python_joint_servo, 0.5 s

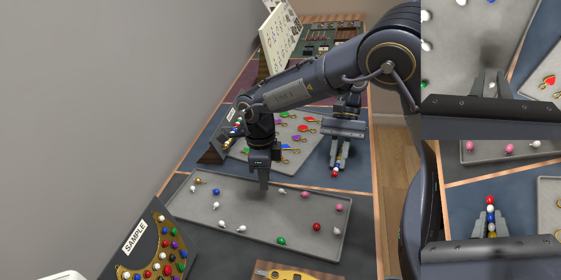R joints 37 36 57 125 -26 35 -57, 350 -47 856, -3 57 -82, 100 4 0, 15. L joints -27 34 -19 92 -8 59 33, 487 127 890, 0 -5 -100, 29 -95 5, 22. Torso joints 426. Base. Camera 205 719 1440, 49 -69 -53, -85 -50 -14
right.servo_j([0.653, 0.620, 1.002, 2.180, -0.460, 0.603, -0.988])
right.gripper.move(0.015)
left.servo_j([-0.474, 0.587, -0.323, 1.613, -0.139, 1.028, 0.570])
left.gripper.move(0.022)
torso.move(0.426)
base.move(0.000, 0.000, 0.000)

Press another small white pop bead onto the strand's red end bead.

right.gripper.move(0.000)
left.servo_j([-0.421, 0.711, -0.487, 1.382, 0.021, 1.123, 1.079])
